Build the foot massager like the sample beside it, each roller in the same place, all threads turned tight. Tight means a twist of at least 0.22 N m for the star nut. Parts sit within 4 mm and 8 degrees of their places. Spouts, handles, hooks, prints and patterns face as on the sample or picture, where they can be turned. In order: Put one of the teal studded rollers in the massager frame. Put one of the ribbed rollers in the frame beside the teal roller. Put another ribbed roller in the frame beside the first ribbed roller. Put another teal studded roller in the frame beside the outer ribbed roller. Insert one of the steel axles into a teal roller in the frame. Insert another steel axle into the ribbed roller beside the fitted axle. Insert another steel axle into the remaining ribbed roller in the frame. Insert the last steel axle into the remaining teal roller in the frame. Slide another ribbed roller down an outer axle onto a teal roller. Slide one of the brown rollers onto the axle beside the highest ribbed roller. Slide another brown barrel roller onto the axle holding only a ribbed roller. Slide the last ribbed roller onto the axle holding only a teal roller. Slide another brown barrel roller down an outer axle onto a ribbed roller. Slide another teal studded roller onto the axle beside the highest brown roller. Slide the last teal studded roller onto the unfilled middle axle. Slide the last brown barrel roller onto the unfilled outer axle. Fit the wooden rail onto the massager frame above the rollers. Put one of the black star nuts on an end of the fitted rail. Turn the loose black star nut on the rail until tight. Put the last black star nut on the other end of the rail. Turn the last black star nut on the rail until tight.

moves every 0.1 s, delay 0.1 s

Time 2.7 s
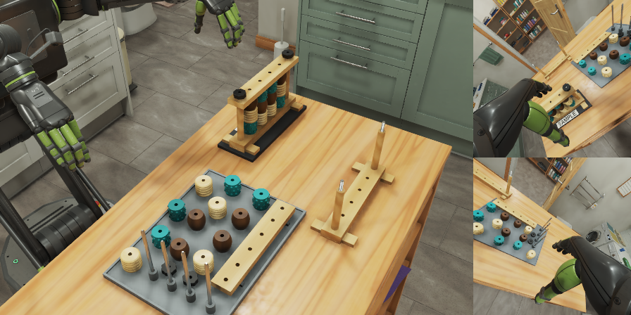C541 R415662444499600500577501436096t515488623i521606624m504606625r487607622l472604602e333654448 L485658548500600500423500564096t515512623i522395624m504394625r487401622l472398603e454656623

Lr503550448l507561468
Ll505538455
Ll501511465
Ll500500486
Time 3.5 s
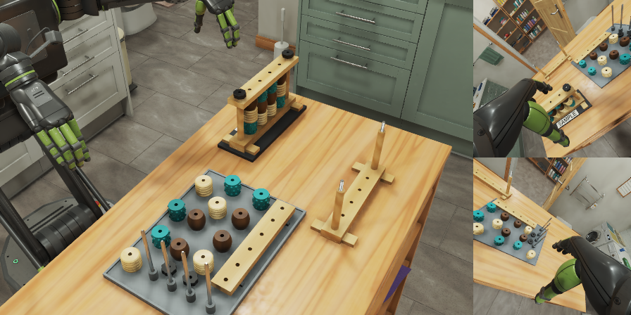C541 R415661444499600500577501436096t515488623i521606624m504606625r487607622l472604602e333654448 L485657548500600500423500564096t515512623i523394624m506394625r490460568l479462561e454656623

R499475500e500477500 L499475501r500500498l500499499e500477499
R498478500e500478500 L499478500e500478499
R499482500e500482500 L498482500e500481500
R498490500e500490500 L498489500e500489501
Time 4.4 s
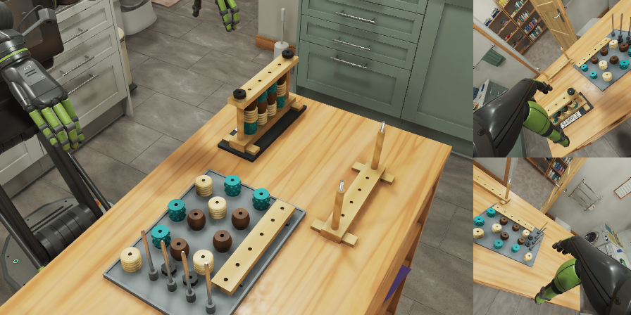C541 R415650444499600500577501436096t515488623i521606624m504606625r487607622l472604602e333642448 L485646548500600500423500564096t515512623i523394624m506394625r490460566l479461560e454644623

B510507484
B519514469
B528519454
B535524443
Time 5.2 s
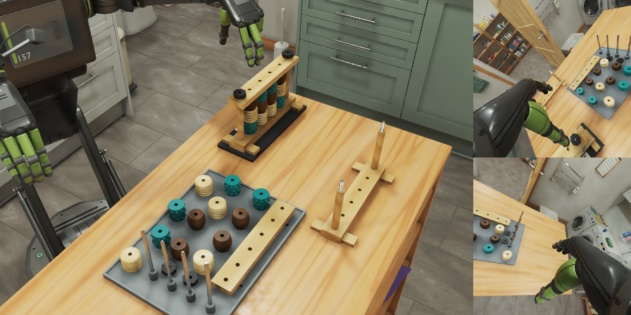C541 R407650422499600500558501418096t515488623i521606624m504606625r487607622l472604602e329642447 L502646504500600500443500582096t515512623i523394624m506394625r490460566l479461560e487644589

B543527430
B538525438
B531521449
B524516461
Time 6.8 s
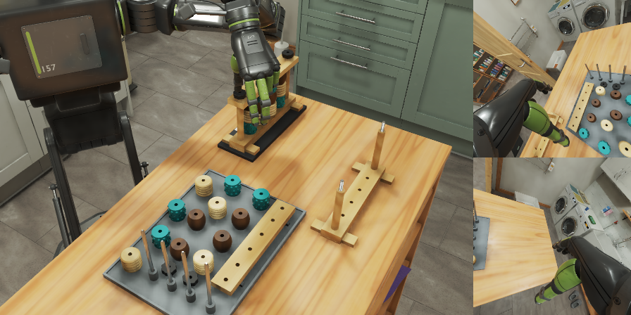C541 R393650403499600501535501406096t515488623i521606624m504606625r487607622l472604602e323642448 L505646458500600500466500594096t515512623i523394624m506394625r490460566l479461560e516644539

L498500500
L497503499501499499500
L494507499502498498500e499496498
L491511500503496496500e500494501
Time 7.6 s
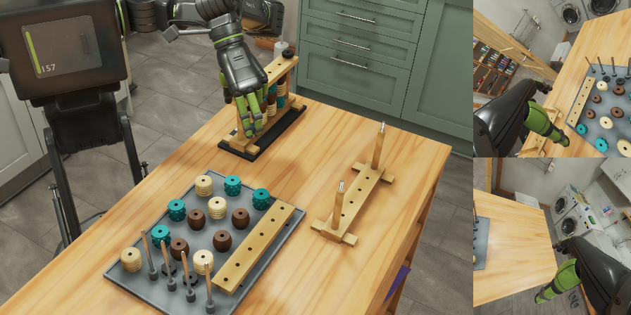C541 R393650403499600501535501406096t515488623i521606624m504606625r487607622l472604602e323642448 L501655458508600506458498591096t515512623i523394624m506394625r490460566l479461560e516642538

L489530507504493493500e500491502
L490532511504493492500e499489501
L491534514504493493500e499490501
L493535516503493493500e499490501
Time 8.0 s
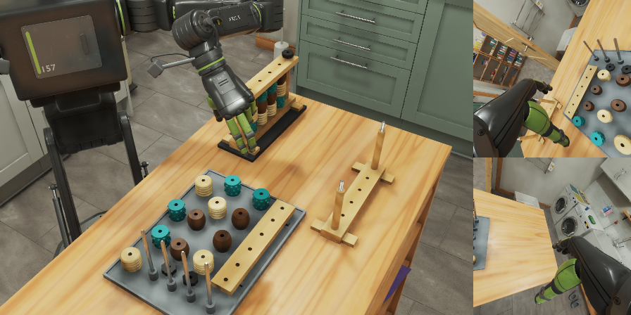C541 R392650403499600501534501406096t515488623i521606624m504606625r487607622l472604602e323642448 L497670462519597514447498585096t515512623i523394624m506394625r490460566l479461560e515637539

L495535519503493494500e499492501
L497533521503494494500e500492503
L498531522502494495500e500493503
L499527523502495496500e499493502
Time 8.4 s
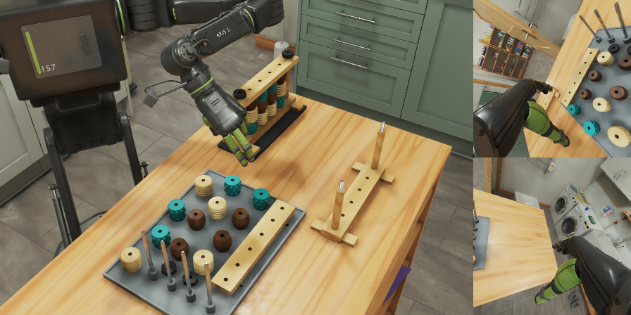C541 R392650402499600501534501406096t515488623i521606624m504606625r487607622l472604602e323642448 L495683469525595520440499580096t515512623i523394624m506394625r490460566l479461560e515634541

L500523522502496497500e499494502
L501519520502496497500e500495502
L500515517502497498500e499496500
L500510513501498499500e500497502
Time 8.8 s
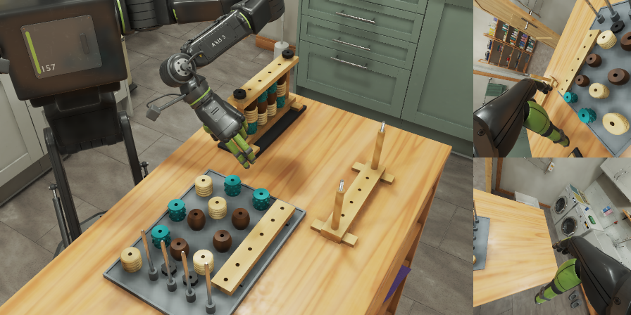C541 R393650403499600501535501406096t515488623i521606624m504606625r487607622l472604602e323642448 L496693478528593524435500576096t515512623i523394624m506394625r490460566l479461560e515631542

L500506508e499499500
R499499501 L499502504500499500500
hold
hold
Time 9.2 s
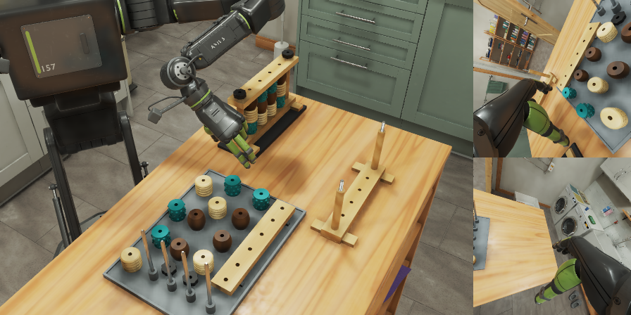C541 R393650403499600501534501406096t515488623i521606624m504606625r487607622l472604602e323642448 L496696480528593525434500575096t515512623i523394624m506394625r490460566l479461560e515631543

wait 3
L499498502
L499497502
hold
hold
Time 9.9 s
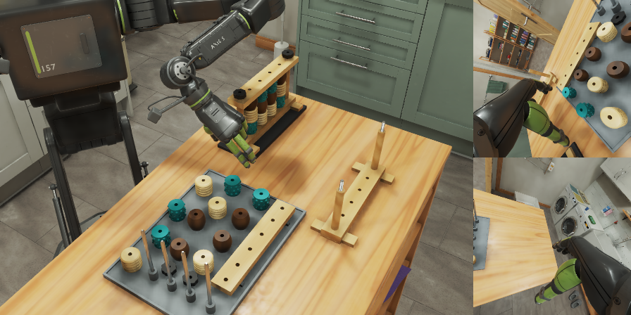C541 R393650402499600501534501406096t515488623i521606624m504606625r487607622l472604602e323642448 L496696481528593525434500575096t515512623i523394624m506394625r490460566l479461560e516631543

hold
L499503501t500491501i500512501m500509500
L499509501500499499500t500488501i500515501m500512500
L498518501500496499500t500486501i501513500m500512500
L498525501500493500500t500488500i501511500m500512500
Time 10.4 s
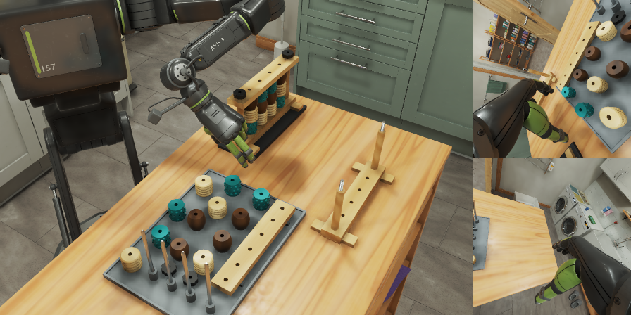C541 R393650403499600501534501406096t515488623i521606624m504606625r487607622l472604602e323642448 L496697481528593525433500574086t515504624i523406626m506402625r490460566l479461560e515631542

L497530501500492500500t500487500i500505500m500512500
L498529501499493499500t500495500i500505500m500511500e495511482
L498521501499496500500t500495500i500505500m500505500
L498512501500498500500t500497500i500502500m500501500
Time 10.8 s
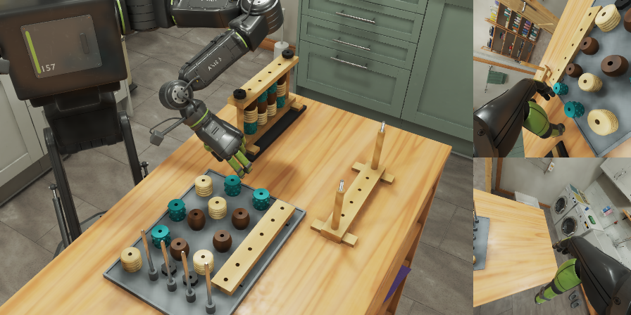C541 R393650402499600501535501406096t515488623i521606624m504606625r487607622l472604602e323642448 L495711481526593528425501566059t515490624i524416625m506418625r490460566l479461560e514637535

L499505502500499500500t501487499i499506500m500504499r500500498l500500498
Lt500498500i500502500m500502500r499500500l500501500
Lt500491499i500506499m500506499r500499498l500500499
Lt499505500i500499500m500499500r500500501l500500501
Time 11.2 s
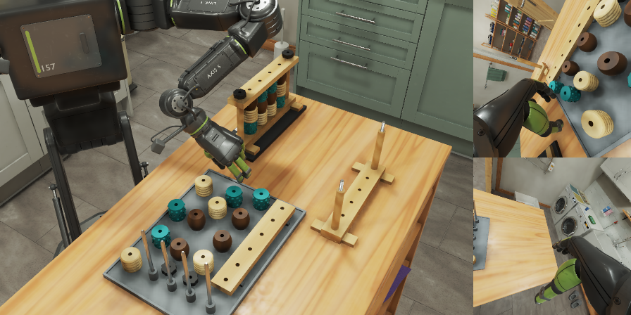C541 R393650403499600501535501406096t515488623i521606624m504606625r487607622l472604602e323642448 L495713481525593528424501565048t515483624i523421625m506421625r490460565l479461559e514638534

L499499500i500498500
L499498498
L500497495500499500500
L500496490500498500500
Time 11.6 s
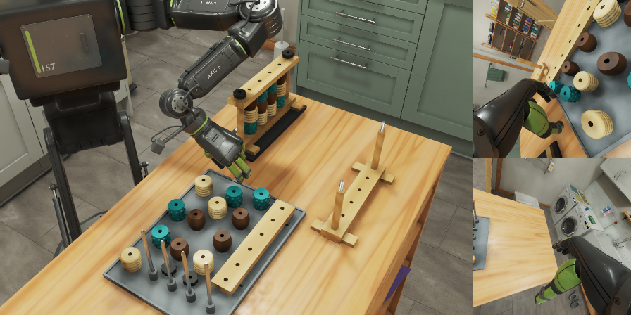C541 R392650402499600501534501406096t515488623i521606624m504606625r487607622l472604602e323642448 L495713481525593528424501565052t515486624i524420625m506420625r490460566l479461559e514638534

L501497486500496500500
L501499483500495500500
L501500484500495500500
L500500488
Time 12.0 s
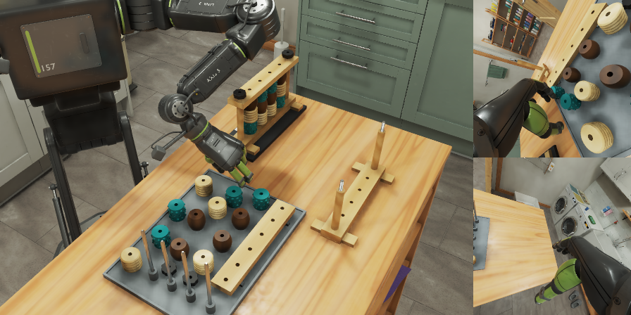C541 R393650402499600501534501406096t515488623i521606624m504606625r487607622l472604602e323642448 L495712475523593530421500561052t514487624i524420625m506420625r490460566l479461559e512638529

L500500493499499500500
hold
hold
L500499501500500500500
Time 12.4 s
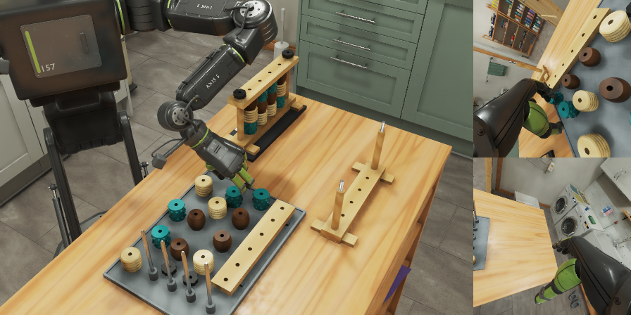C541 R392650402499600501535501406096t515488623i521606624m504606625r487607622l472604602e323642448 L496713471522593530419500559052t514487624i524420625m506420625r490460566l479461559e510638527

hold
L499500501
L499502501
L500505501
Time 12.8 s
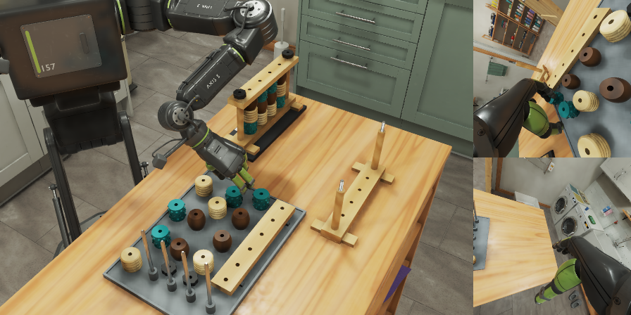C541 R392650402499600501534501406096t515488623i521606624m504606625r487607622l472604602e323642448 L496713471522593530419500559052t514487624i524420625m506420625r490460566l479461559e510639526

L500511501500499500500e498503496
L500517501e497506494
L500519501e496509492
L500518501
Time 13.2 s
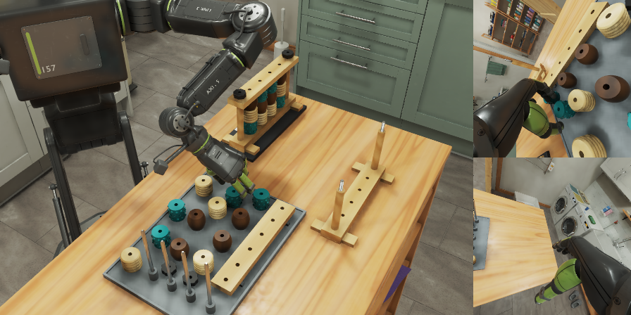C541 R392650402499600501534501406096t515488623i521606624m504606625r487607622l472604602e323642448 L496719471522593530419500558052t514487624i524420625m506420625r490460566l479461559e509641524

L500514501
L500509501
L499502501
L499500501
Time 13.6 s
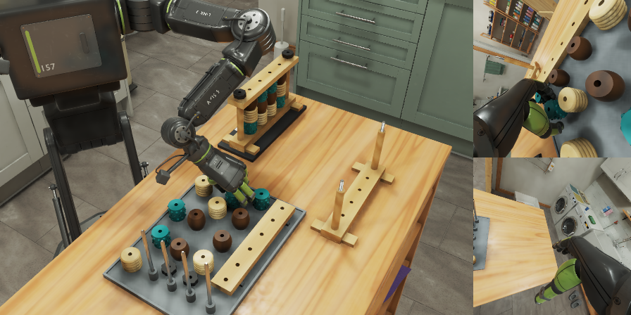C541 R393650402499600501535501406096t515488623i521606624m504606625r487607622l472604602e323642448 L496724471522593530419500558052t514487624i524420625m506420625r490460566l479461559e509643524

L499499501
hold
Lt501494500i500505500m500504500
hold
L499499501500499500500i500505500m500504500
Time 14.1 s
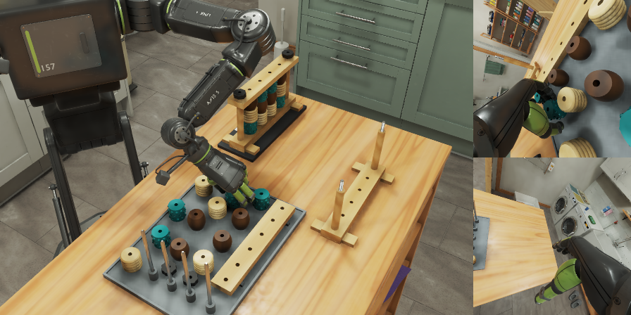C541 R392650402499600501534501406096t515488623i521606624m504606625r487607622l472604602e323642448 L496725471522593530419500558051t515486624i524421625m506420625r490460566l479461559e509643523

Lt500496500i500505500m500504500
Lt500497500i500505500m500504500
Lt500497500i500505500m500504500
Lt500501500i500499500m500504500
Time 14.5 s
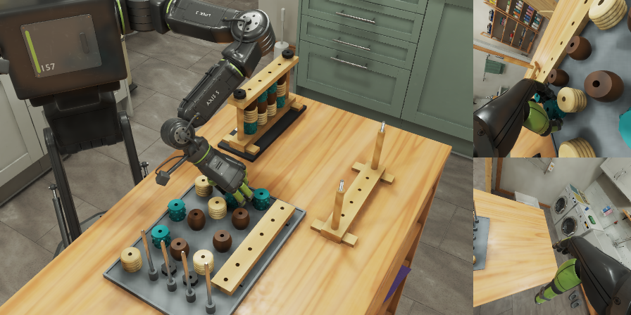C541 R392650402499600501534501406096t515488623i521606624m504606625r487607622l472604602e323642448 L496725471521593530418500558039t515480624i524427625m506426625r490460566l479461559e509644523

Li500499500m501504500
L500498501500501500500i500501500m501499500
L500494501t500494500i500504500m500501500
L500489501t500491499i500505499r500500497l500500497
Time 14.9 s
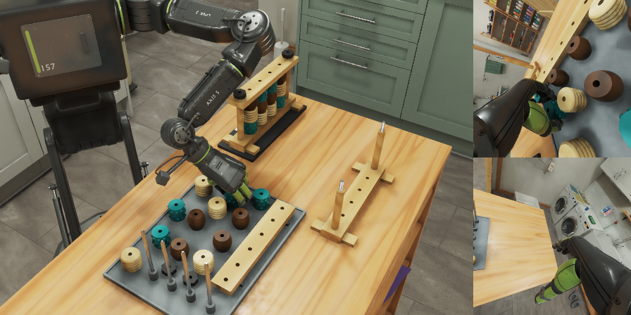C541 R392650402499600501534501406096t515488623i521606624m504606625r487607622l472604602e323642448 L496725471522593530419500558039t515482624i524427625m507429625r490460566l479461559e509643523

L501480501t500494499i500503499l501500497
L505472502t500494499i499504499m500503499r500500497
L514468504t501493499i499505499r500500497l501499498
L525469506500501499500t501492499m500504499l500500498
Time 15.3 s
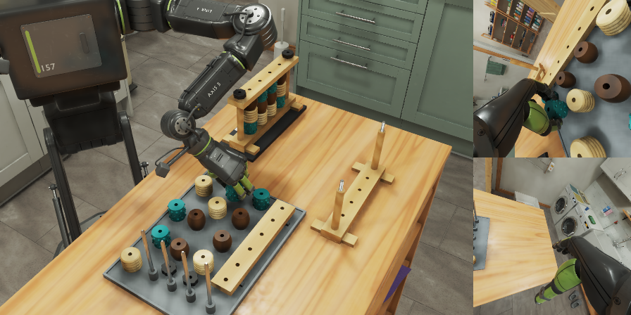C541 R392650402499600501534501406096t515488623i521606624m504606625r487607622l472604602e323642448 L497717471522593530419500558036t515480624i524428625m506429625r490460563l479461557e510640526

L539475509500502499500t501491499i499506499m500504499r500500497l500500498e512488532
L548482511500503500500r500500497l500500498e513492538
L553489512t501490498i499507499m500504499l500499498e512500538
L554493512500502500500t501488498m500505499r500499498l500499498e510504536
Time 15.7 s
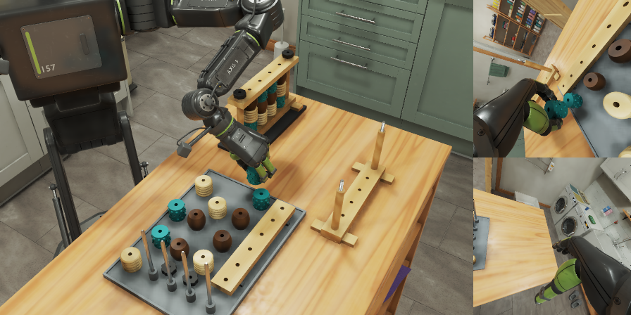C541 R392650402499600501534501406096t515488623i521606624m504606625r487607622l472604602e323642448 L512707475523593530420500561035t515479624i524429625m506429625r490460560l479461554e515635540

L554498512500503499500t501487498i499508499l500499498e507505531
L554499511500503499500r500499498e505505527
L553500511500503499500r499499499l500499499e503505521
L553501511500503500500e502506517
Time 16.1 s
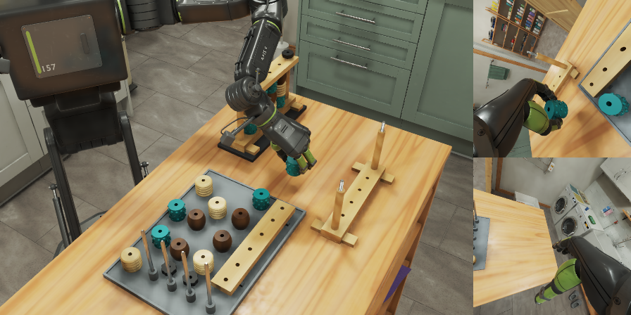C541 R393650403499600501534501406096t515488623i521606624m504606625r487607622l472604602e323642448 L536706480524593529423500563035t515479624i523429626m506430625r490459557l478459552e519637554

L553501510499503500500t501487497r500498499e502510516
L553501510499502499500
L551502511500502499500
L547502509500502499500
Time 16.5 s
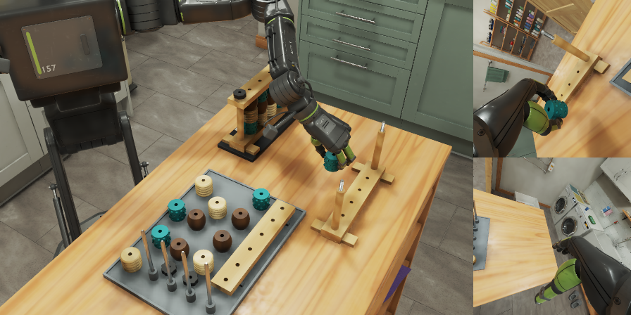C541 R393650403499600500534501406096t515488623i521606624m504606625r487607622l472604602e324642448 L560707484525593528425500566035t515479624i523429626m506429625r490458556l478458551e519641561

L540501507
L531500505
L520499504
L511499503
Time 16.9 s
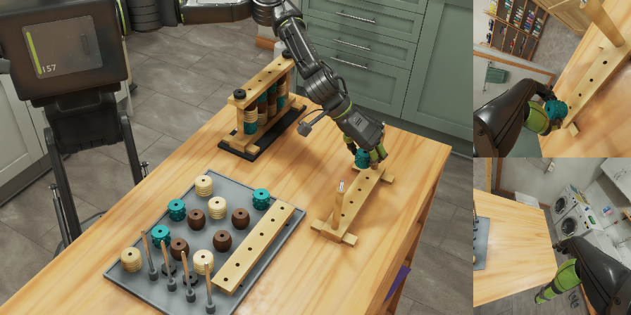C541 R393650403499600501534501406096t515488623i521606624m504606625r487607622l472604602e323642448 L578708488526593528426500567035t515479624i523429626m506429625r490457556l478458551e519642560

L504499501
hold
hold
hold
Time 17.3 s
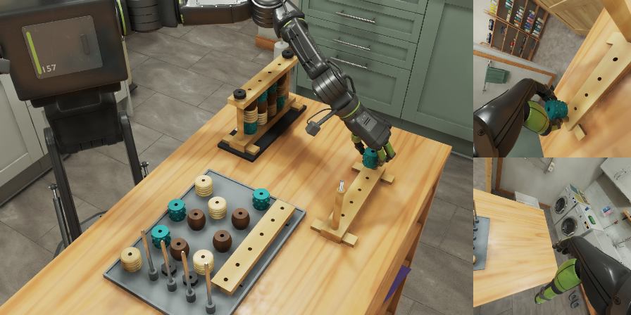C541 R393650403499600501534501406096t515488623i521606624m504606625r487607622l472604602e323642448 L581709488526593528426501568035t515479624i523429626m506429625r490457556l478458551e519643559

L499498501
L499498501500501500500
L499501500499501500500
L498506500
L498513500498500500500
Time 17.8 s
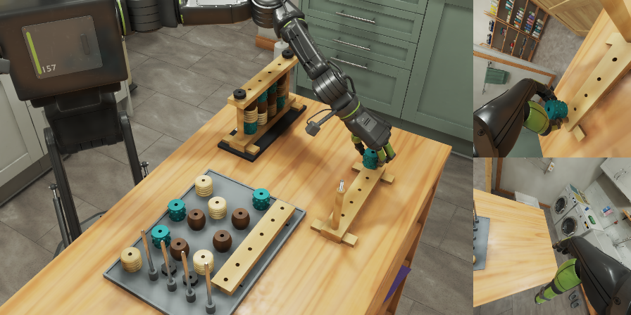C541 R393650403499600501534501406096t515488623i521606624m504606625r487607622l472604602e323642448 L581710488526593527427501568035t515479624i523429626m506429625r490457556l478458551e519643559

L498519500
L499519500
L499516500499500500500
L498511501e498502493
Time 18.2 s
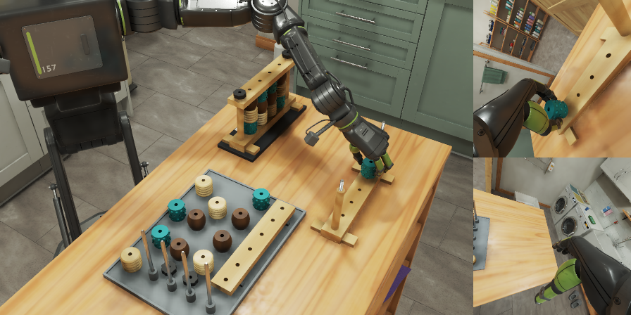C541 R393650403499600501534501406096t515488623i521606624m504606625r487607622l472604602e323642448 L581718488526593525427502568035t515479624i523429626m506429625r490457556l478458551e519645557

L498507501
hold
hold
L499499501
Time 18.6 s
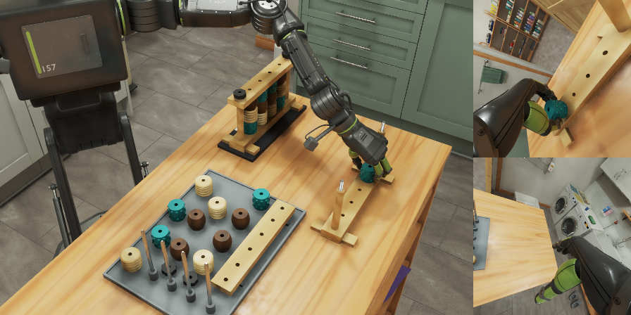C541 R393650403499600501534501406096t515488623i521606624m504606625r487607622l472604602e323642448 L581721488526593525427502568035t515479624i523429626m506429625r490457556l478458551e519646556

hold
Lt500491499i500506499m500504499
Lt500497500i500502500m500501500
Lt500501500i500499500m500499500
Lt501503500i500496500m500497500
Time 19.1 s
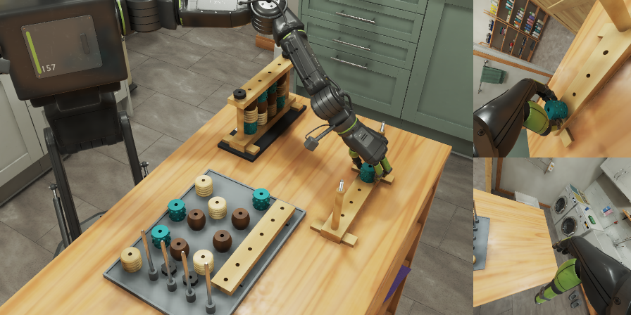C541 R393650403499600501534501406096t515488623i521606624m504606625r487607622l472604602e323642448 L581721488526593525427502568036t514480625i524429626m506429625r490457556l478458551e519646556

L498498501t501504500i500495500m500495500
L498494501t501515500i500484500m500484500r500500503l500501501
L499489501t500512500i500487500m500486500r500501504l501502505
L499482500r500502507l500501504
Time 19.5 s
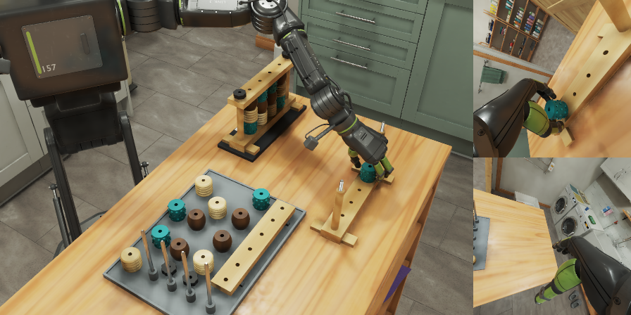C541 R393650402499600501534501406096t515488623i521606624m504606625r487607622l472604602e323642448 L581720488526593525427502568057t515490625i524417626m506418626r490457558l478459552e519646557

L497476500t500502500l500501503
L491474499500501501500r499500503l500500502
L482475497500502501500r500500502
L469478494499504502500r500500502l501500502
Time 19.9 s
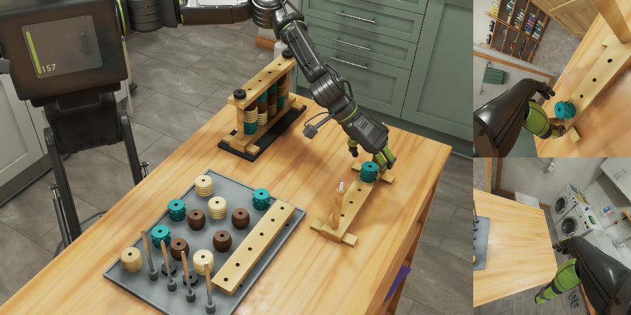C541 R393650403499600501534501406096t515488623i521606624m504606625r487607622l472604602e323642448 L578709487525594524428502569067t515494625i524413626m506413625r490459564l478460557e520643561

L459483491499506503500
L453488489498508504500r500501501l500500502e500496508
L450492489498510506500r500501501e500497508
L449495489497512507500e500499506
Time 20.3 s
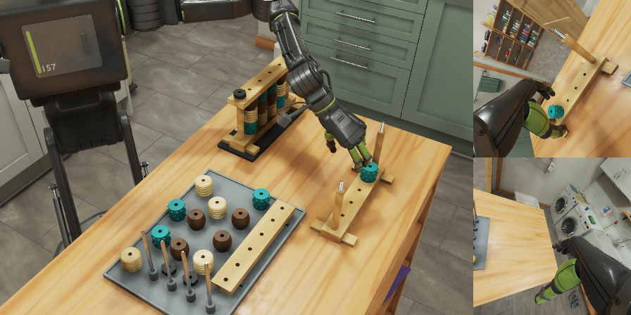C541 R393650403499600501534501406096t515488623i521606624m504606625r487607622l472604602e323642448 L562704482523595519435501576067t515494625i524413626m506413625r490460566l479460559e519642565

L449498489497512507500e500501504
L449500489497512506500l501501501e500501502
L449501489497512506500e500500500
L449502488497512507500e500500497
